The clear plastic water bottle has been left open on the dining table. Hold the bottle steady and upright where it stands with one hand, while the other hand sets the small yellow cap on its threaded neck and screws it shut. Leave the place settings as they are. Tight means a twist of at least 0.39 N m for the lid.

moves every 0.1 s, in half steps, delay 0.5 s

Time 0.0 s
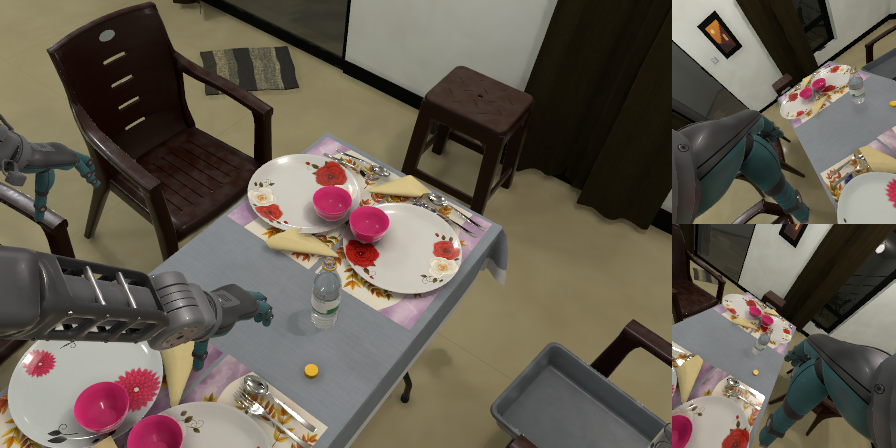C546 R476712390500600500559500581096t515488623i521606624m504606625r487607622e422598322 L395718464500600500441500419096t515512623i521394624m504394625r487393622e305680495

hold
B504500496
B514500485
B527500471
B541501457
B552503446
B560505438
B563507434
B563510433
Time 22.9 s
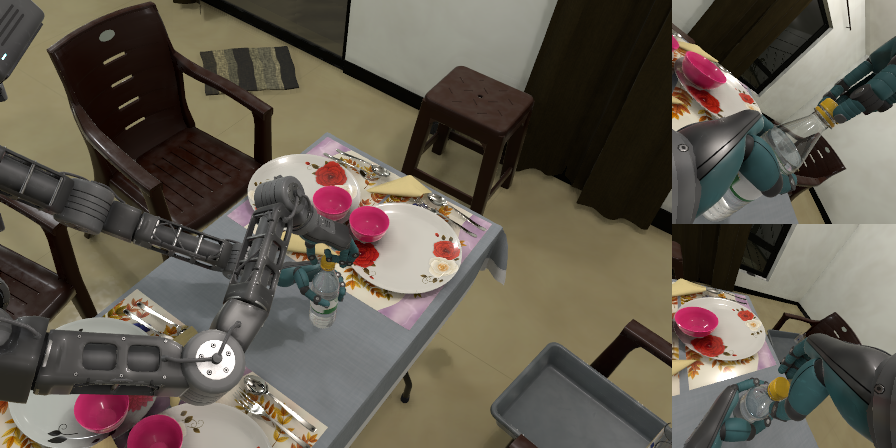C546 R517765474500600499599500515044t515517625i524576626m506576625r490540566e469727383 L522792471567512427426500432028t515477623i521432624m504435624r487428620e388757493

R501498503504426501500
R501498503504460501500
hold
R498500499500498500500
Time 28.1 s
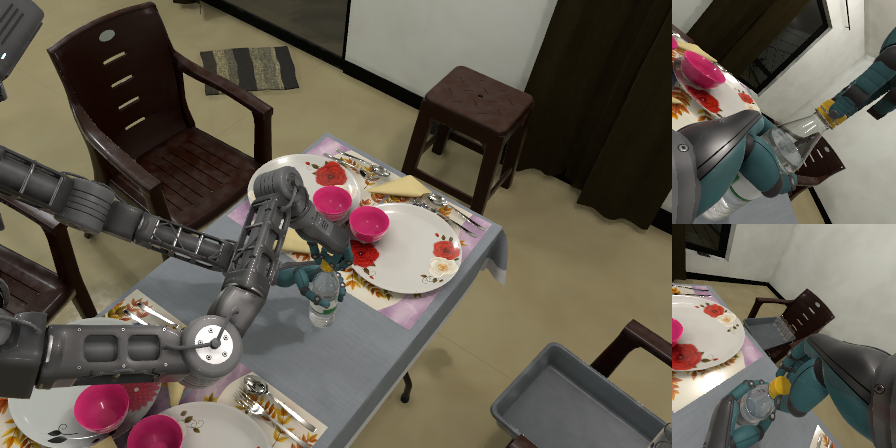C546 R517766473501600501596500472022t511528624i524565625m506566625r490543555e466728393 L522792470567512426426500433027t515477623i522432624m504436624r488429620e388756493

R498498499500514500500t515530488e499490513
R498498499500510500500
R501498498500510500500
R501498498500512500500t517531487i496484494m499485493
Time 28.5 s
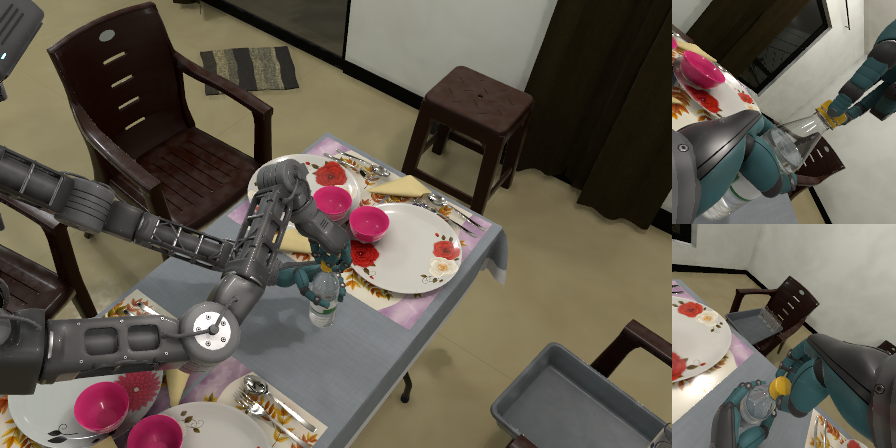C546 R517766473501600500589499455022t510529623i525564625m506566625r490543555e464728399 L522792470567512426426500433027t515477623i522433624m504436624r488429620e388756493

R498498499500512500500
R498498499500512500500
R500498500500510500500
R500498500500512500500t519531487
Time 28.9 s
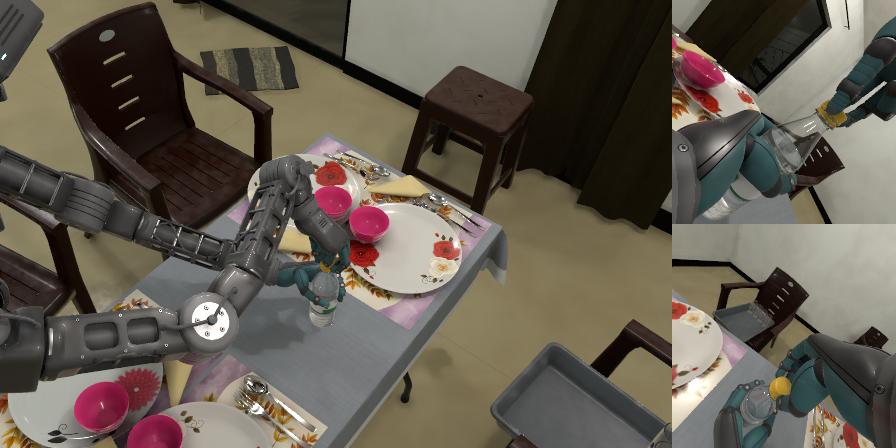C546 R517766473501600500584499445022t509529623i525564625m506567625r490543555e464726402 L522792470566512426426500433027t515477623i522433624m504436624r488429620e388756493

R501498498500512500500
R498498499500512500500
R498500499500500500500
Lt502477495i498515496m501507497
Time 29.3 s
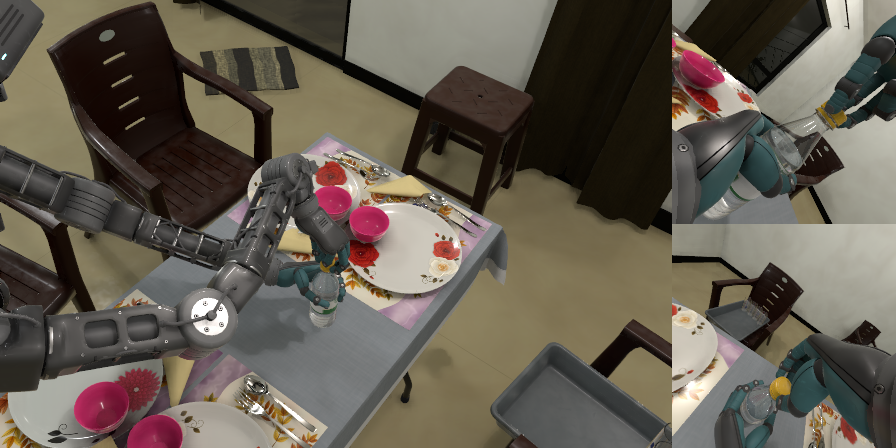C546 R517766473501600500580500440022t509528623i524564625m506566625r490543555e463726404 L522792470566512426425500433027t515477623i522433624m504436624r488429620e388756493

hold
hold
Rt518532486
R498500499500502500500t514528489i497486495m500487494 Lt502480496i499512497m500506498
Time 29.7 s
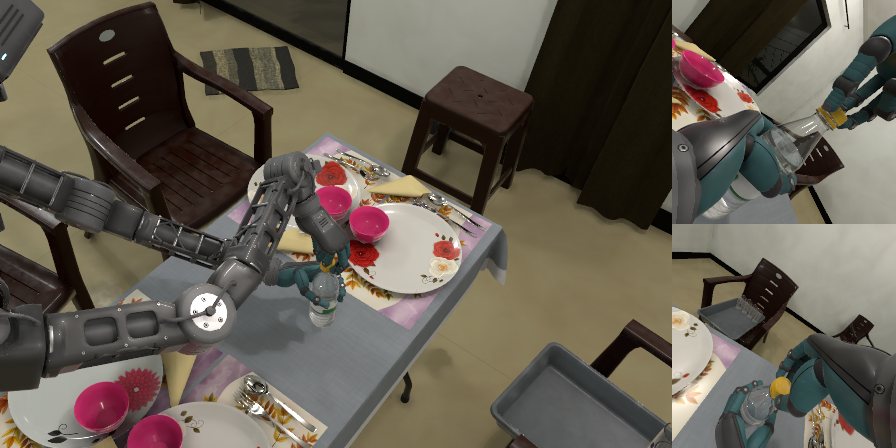C546 R517766473501600500576500435022t511528624i524564625m506567625r490543555e462725405 L522792470566512426425500434027t514477622i522433624m504436623r488429620e388756494

R498500499500490500500t507512497i499494498m500494498 Lt501491499i500505499m500502499r500501500
R498500499500478500500t500499500i500501500m500501500 L496510505t500501500i500499500m500499500r500499500
R499502497500472500500t500497500i500503500m500503500 Lt499502500i500498500m500497500r500497500
R499502497500470500500t500496500i500505500m500505500 L495508502t499503500i499496500m500496500r500495500
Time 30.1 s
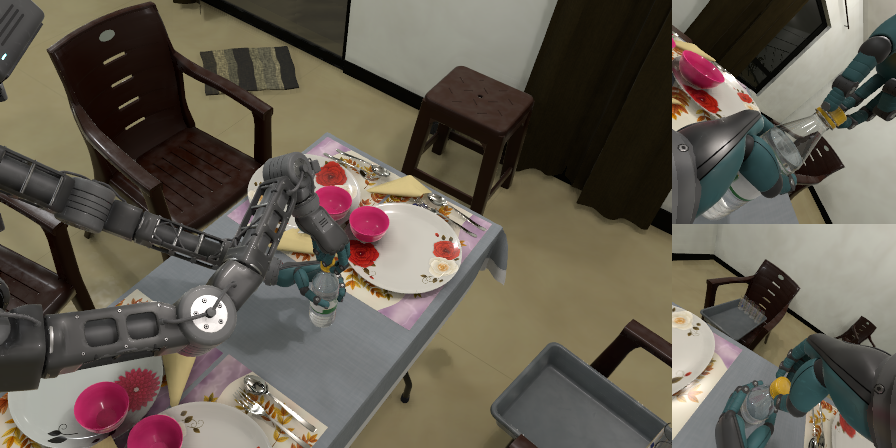C546 R517766474501600501578500438022t512528624i524564625m505567625r490543555e463726405 L522792470566512426425500434027t514477623i521433624m505436623r488429620e388756494

R498502499499474502500t501487500i500514500m500514500r500498504 Lt499513501i499485501m500482501r500490501
R497500501499482502500t502479499i499518500m500517500r500497506 Lt500529500i499469500m500474502r500479502e500498506
R497500501500488500500t502484500m500512500r500497507 Lt501528499i500466498m500471501r500473501
R500500500500492500500t501494500r500499506 Lt501516499i501479498m499477500r500479500
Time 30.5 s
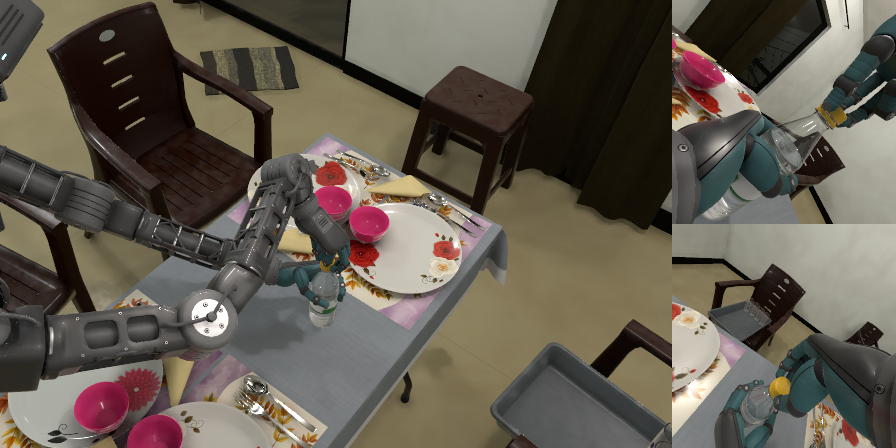C546 R517766474501600501583500444025t512526624i525565625m506567625r490543555e463727402 L522792471566512426426500433030t515479623i521432624m505435624r488429620e388756494

R498494499500492500500t501501500 L500500500t500506499i501495499r500488499
R496482499500490500500r500500502 Li500502501
R495470496500486500500t500501500r500500501
R494462493500482500500r500500501 Lm500499500
